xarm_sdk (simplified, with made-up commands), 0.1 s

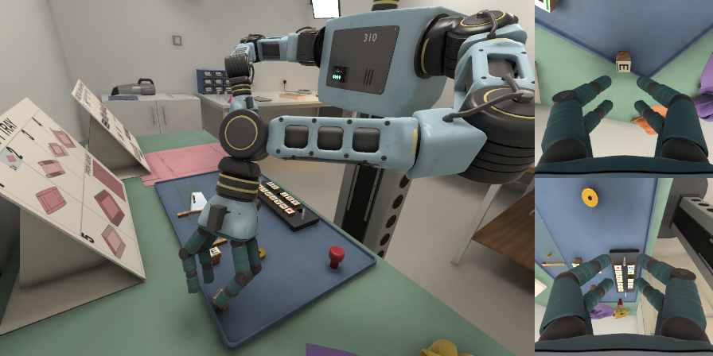R 330 -183 142, 0 34 -94, -100 0 0, 30, tips 19 -23 131, 19 23 131, -19 23 131, -19 -23 131. L 593 228 74, 35 24 -91, -56 83 0, 31, tips 19 24 131, 19 -23 131, -19 -23 131, -19 23 131. Base. Camera 671 471 374, -49 -75 -44, -85 52 6
right.set_servo_cartesian([329.9, -183.1, 142.5, 180.0, 20.2, -89.8])
right.set_gripper_position(230)
right.move_thumb(18.5, -23.4, 131.0)
right.move_index(18.6, 23.1, 130.9)
right.move_middle(-18.6, 22.7, 131.1)
right.move_ring(-18.6, -22.9, 130.9)
left.set_servo_cartesian([592.9, 228.2, 73.9, 180.0, 24.8, -145.9])
left.set_gripper_position(232)
left.move_thumb(18.5, 23.5, 130.7)
left.move_index(18.6, -23.2, 131.3)
left.move_middle(-18.6, -23.1, 131.0)
left.move_ring(-18.6, 22.8, 130.7)
base.move(0.0, 0.0, 0.0)

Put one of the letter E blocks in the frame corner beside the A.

right.set_servo_cartesian([330.0, -183.3, 142.5, 180.0, 20.2, -89.8])
right.move_index(18.6, 22.8, 130.8)
right.move_middle(-18.6, 23.0, 131.2)
right.move_ring(-18.6, -22.5, 131.2)
left.set_servo_cartesian([593.1, 228.1, 69.2, 180.0, 25.2, -145.7])
left.set_gripper_position(231)
left.move_thumb(18.5, 23.4, 130.7)
left.move_middle(-18.6, -22.6, 131.2)
left.move_ring(-18.6, 22.4, 130.8)
base.move(-0.1, -0.1, 0.0)
